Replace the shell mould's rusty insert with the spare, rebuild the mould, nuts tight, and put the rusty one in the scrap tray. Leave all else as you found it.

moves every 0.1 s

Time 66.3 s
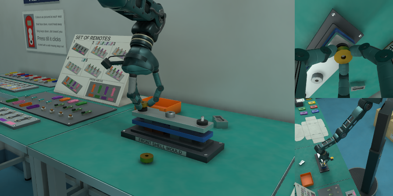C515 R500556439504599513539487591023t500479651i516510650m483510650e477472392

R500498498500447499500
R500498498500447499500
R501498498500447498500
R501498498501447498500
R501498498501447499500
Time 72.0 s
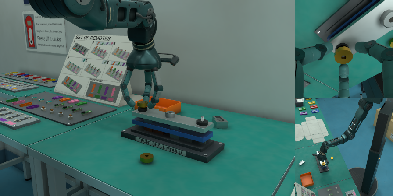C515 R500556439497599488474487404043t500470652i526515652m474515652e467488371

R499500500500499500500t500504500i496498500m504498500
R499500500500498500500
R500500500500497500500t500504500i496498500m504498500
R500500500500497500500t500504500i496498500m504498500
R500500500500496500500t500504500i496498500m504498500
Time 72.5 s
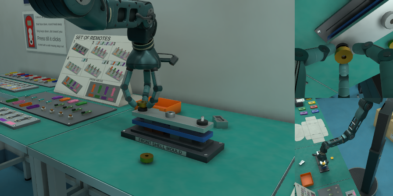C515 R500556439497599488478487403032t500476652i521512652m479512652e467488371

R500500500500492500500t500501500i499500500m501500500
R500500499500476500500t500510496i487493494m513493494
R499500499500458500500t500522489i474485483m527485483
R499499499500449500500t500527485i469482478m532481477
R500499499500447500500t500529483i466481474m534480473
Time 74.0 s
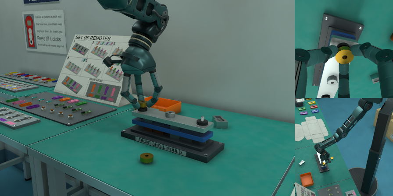C515 R500556439510599509570487570023t500480650i518510651m483510651e478474390

R500498500500448500500
R501498500500447500500
R500498500500448500500m540478463
R500498500500448500500
R500498500500447499500
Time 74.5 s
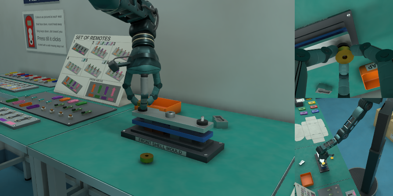C515 R500556439499599513492487599023t500481650i518510651m483510651e474474392

R500498500500447499500
R500498500500448500500
R500498500500448500500t500532479m540478464
R500498500501447500500
R499498499501447500500m540478464
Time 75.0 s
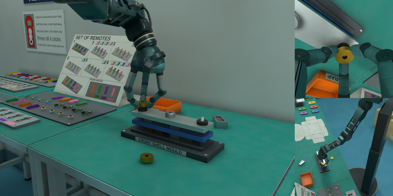C515 R500556439488599505409487540023t500480650i518510651m483510651e468481384

R499498499501448500500m540479464
R499498499501448500500i459476462m540479464
R499498499501447500500m540479464
R499498499501447500500m540479464
R499498499501448500500m540479464
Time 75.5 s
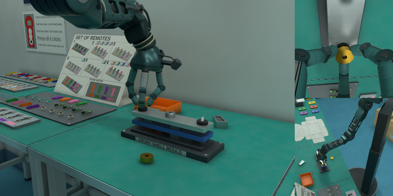C515 R500556439489599493415487448023t500480650i518510651m483510651e465487375

R500498499501451500500m540479464
R500498499501469500500m540479464
R501498499501488501500i459476461m540479464
Rm540479464
Rm540479464
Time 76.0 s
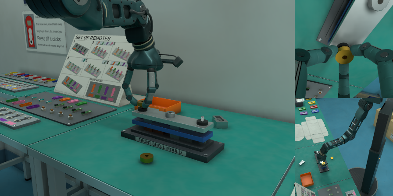C515 R499556439493599489441487421023t500480650i518510651m483510651e466488372

Rt500525486i466480474m533483476
R501498499500501500500t500509496i487492494m513494494
R501498498500502500500t500499500i500500501m500500501
R501499499500504501500t500499500i501500500m499500500
R501499499500509501500t500499499i501501499m499500499
R500500498500525501500t500499499i502501499m500500499
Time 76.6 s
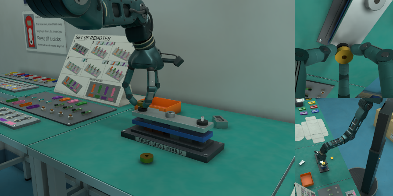C515 R500555439492599490436487425029t500477651i519511651m480512652e466488372

R499501498500543501500t500496500i504502500m497502499
R499501499500551500500t500493501i505503501m495503500
R500500500500553500500t500493502
R500499500500553500500t500497502i503502501
R500500500500553500500
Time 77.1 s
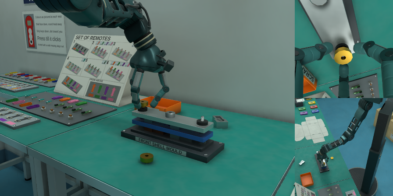C515 R500555439487599500401487502041t500470652i524514652m475514652e466485378

R500500500500553500500
R500500500500553500500
R500499500500552500500
R500499499500552500500
R500500500500553500500
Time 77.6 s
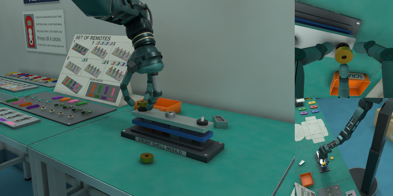C515 R499555439493599512446486583042t500471653i525514652m475515652e470478387

R499500500500553500500
R499499500500552500500
R500499500500552501500
R500500500500553501500
R500500500500553500500
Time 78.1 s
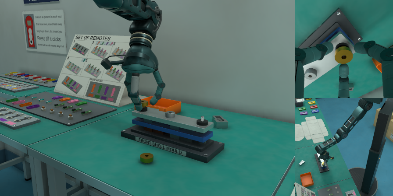C515 R499555439506599513539486591042t500471653i525514652m475515652e476473392

R500500499500552500500
R500500500500552501500
R500500501500553501500
R500499501500553500500
R500500500500553500500
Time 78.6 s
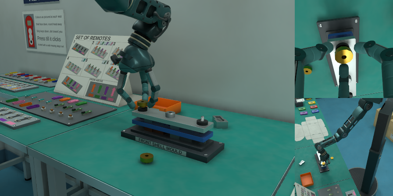C515 R499555439513599502597486519042t500471653i525514652m475515652e478477386

R500500500501552500500
R500500500501552500500
R501500500500553500500
R501500500500553500500
R500500500501552500500
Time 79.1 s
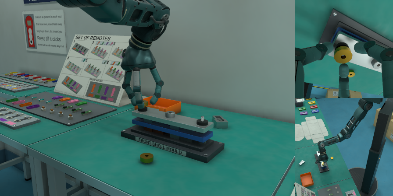C515 R500555439510599490570486430042t500471653i525514652m475515652e473484376

R500500500501552500500
R500500500500553500500
R500500500500552500500
R500500500500549500500
R500500500501531500500
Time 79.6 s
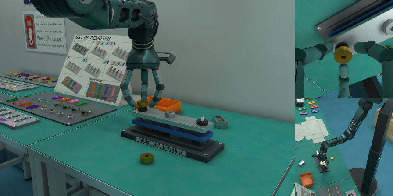C515 R500555439498599487484487402042t500471653i525514652m475515652e468488371

hold
R500500500500502500500
R500500500
hold
Rt500504499i498499500m501499500
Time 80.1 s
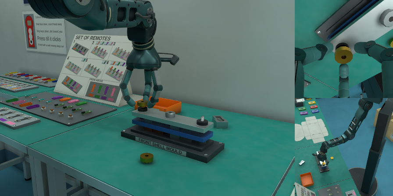C515 R500555439497599488474487404042t500471653i525514652m475515652e467488371

R500500500500498500500t500506499i496498500m503498500
Rt500506500
R500499500500498500500t500504500i496498500m503498500
R500500500500497500500t500503500i496498500m503498500
R500500500500496500500m503498500
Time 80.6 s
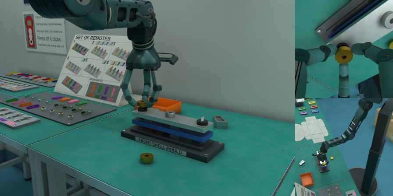C515 R500555439497599488478487403030t500477652i520512652m479512652e467488371

R500500499500492500500t500499500m503498500
R499500499499475500500t500506497i492495496m507496497
R499500499499458500500t500517492i480489489m518490490
R498500500500449500500t500519491i480488488m518489489
R498499499500447500500t500521490i477487486m521487487
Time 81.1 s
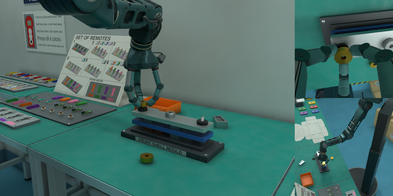C515 R500556439506599488540486409025t500479651i517510651m482511651e470487373

R498499498500447500500t500523488i474485483m525485484
R499499498500448501500t500526486i471483479m529483480
R499499498499448501500t500529483i468481475m532481476
R499499498499448500500t500531481i466480472m534480473
R499499497499447500500i465480471m535479472
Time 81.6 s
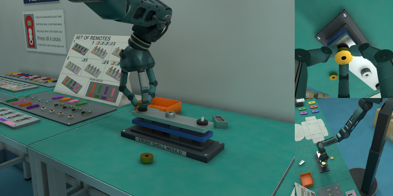C515 R499556439513599498597487481023t500480651i516509651m482510651e476481381

R500499497499447500500t500530482i466480473m534480473
R500499497499448500500t500529482
R501499497500448499500
R501499497500448499500
R501498497499448499500
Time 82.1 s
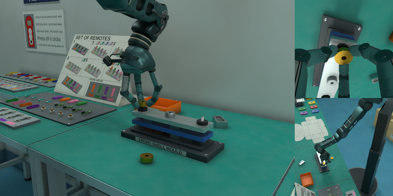C515 R499556439509599510571486570023t500480651i516509651m482511651e478474389

R502499498499448499500t500530482i466480472m535479472
R502499498499447499500
R502498498500447499500
R502499499500448499500
R502499500500448499500
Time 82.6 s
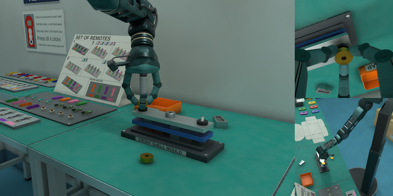C515 R499555439497599513483487598023t500480651i516509651m482511651e474474391

R502498500501447499500
R502498500501447499500
R502499501500447499500
R502499501500448500500
R501499501501448500500i466480473m534479473
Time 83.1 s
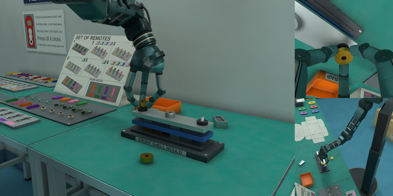C515 R500555439488599505410487541023t500480651i516509651m482511651e468481384

R501499501501448500500
R500499502500447500500
R500499502500447500500
R499499501501448500500
R499499501501448500500
